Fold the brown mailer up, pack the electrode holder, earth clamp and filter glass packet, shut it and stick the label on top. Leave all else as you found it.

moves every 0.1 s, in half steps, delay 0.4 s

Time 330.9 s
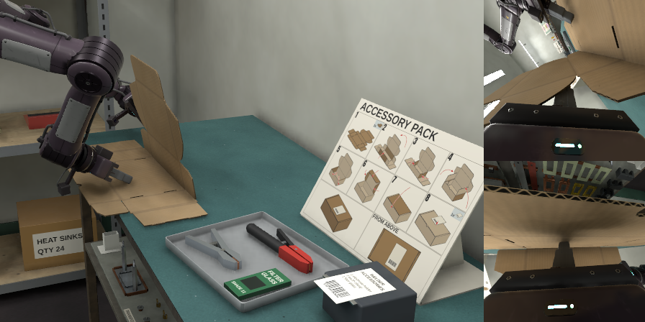C520 R427663649564557552435503576000e427572568 L438639695541504409549583526000e342580743

L526510511493488513500
L524514509493488513500
L523514508495490511500
L522514509496490513500
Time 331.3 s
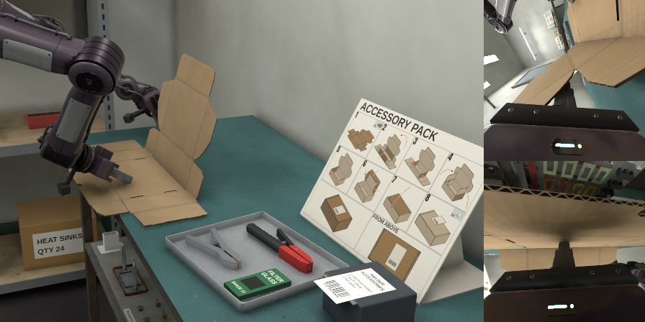C520 R427663649564557552435503576000e428572568 L450640700543503410535592520000e352586736

L520516508498488514500
L519518507499488516500
L517520508499488518500
L513530521502484524500
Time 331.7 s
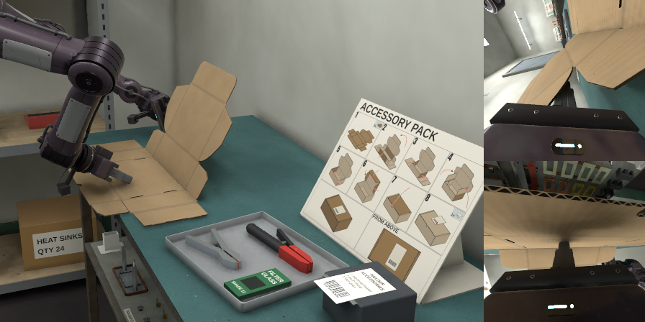C520 R427663649564557552435503576000e427572568 L455643703550504413524595518000e355589733

L508538535508484527500
L493536540523492522500
L476526538537500516500
L464522535541506511500
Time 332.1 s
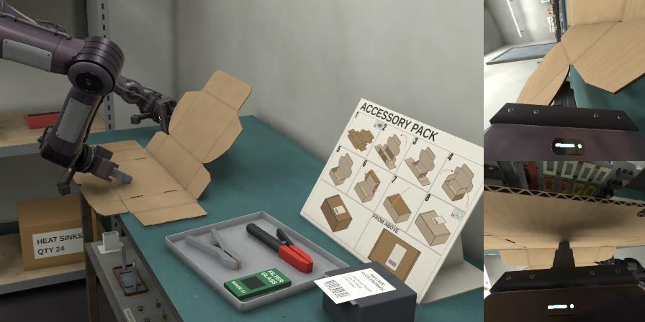C520 R427663649564557552435503576000e427572568 L459648705557510418509598518000e356590731

L458524530543508510500e490440534
L451526523543508510500
L448526514540508510500
L466516507524504506500
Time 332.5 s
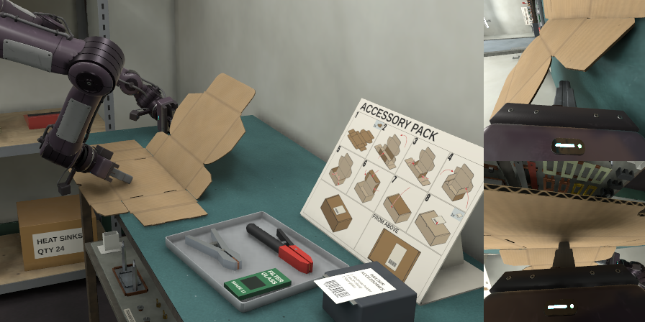C520 R427663649564557552435503576000e427572568 L457655714558535426494592538000e355584736

L489504500509502503500
hold
hold
L470500480500498500500
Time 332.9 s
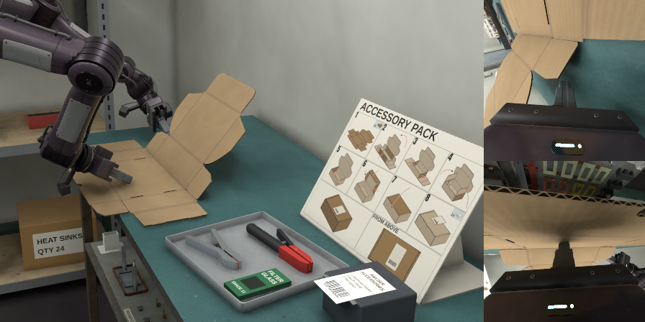C520 R427663649564557552435503576000e428572568 L447661719551559437491576564000e350572743

L438500461
L427494464506498503500
L431482471513502504500
L446468461517504505500
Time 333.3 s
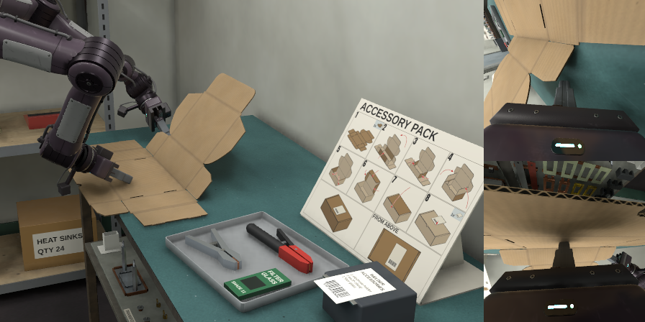C520 R427663649564557552435503576000e428572568 L446661718550560438491575566000e350571744

L462462445519504507500
L482464431519502507500e493474504
L501472424519502507500
L520486423
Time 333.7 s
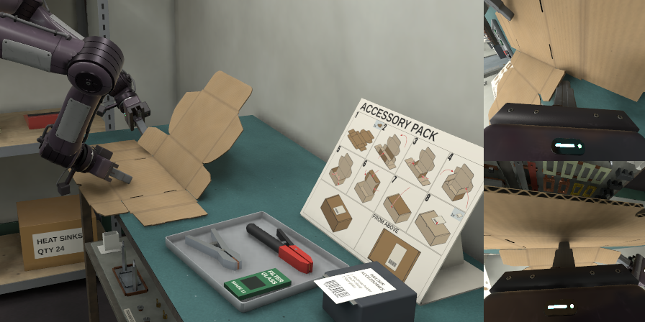C520 R427663649564557552435503576000e428572568 L430659711549565443489570570000e336566749

L536502430503502503500
L551516443
R491512492496498504500 L554526455501502501500
R475494477490494513500e495508429 L520524456516508507500
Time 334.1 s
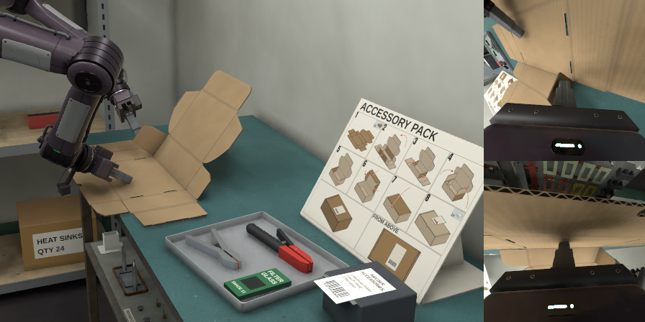C520 R427663649564557552435503576000e427572568 L428652696546575452488559580000e333560750

R455474463485490522500e483510372 L482516452532516513500e560488480
R439466454484488529500e463518350 L466510454539518514500e563480477
R429476444483484533500e448520360 L468508459537518513500
R422490440483482533500 L474510467537518516500
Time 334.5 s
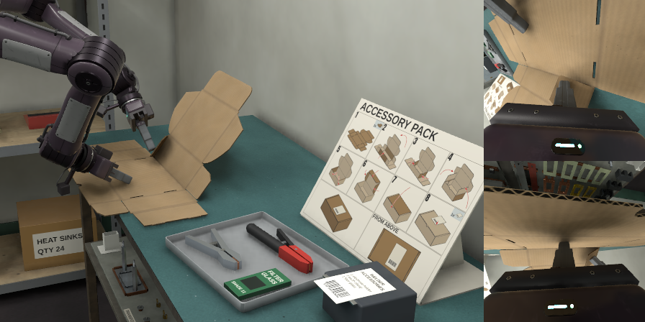C520 R426663648562559552435503576000e427572568 L437657685543577453488557581000e347565746

R415502442480482533500 L482512472539520517500
R419520449481486532500 L491522483529514513500
R431536457482488527500 L497536494513506507500
R453550475488492519500e502512507 L496532499
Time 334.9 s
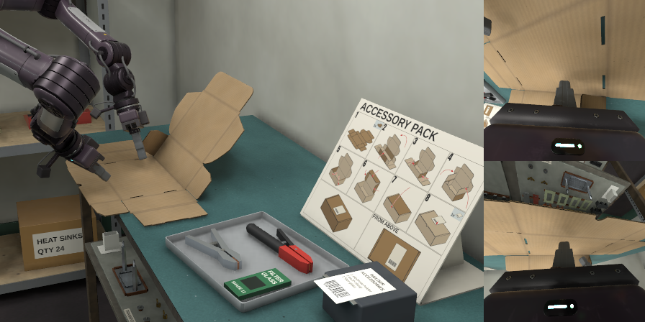C520 R412658638542577548427496569000e420575539 L431660675529591471496531595000e360562741

R478560491e500518514 L494514500
R496548499e499516510
R500520500
hold
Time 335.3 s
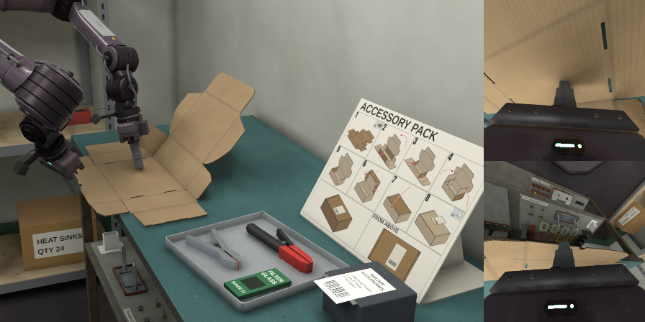C520 R397663627519589541422488561000e415576530 L430665672520597486502514599000e372562732

hold
hold
hold
hold
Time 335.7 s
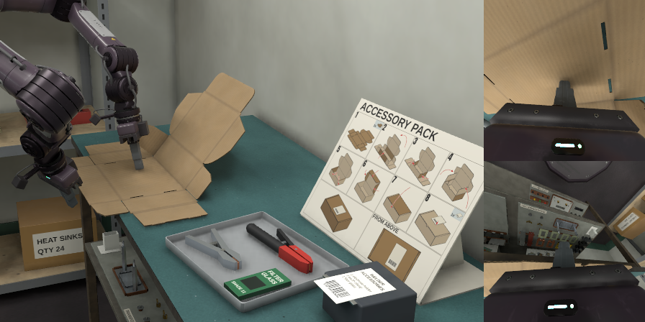C520 R395671627517590540422488561000e415579532 L430665672520597486502514599000e373563732

R499500501
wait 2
R501500501
R511502505
R522504509
R527506512
R527500512500498500500
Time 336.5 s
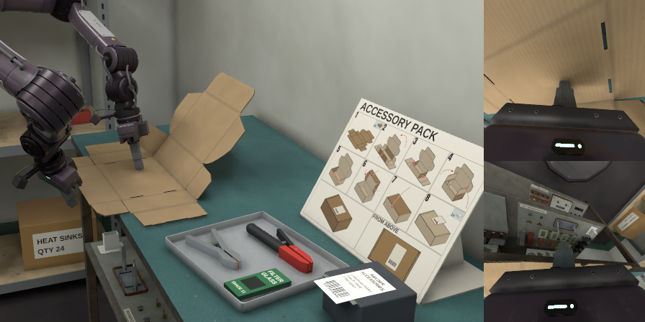C520 R395671627517590540422488561000e415579532 L430665672520597486502514599000e373563732

R520470508
R519438509e511472500
R529428516e519464507 L494512500
R539432523
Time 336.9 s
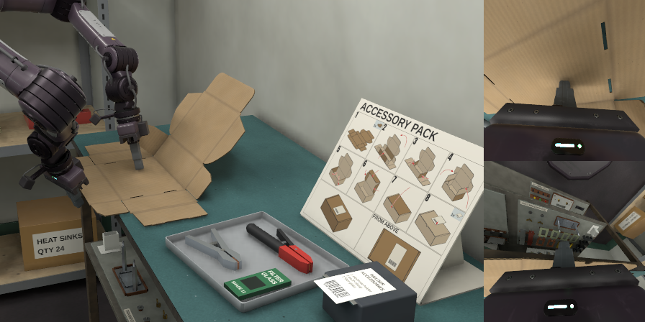C520 R400672629517590540422488561000e416579533 L430665672520597486502514599000e373563732

R549440530
R556452534
R562464536
R565478536
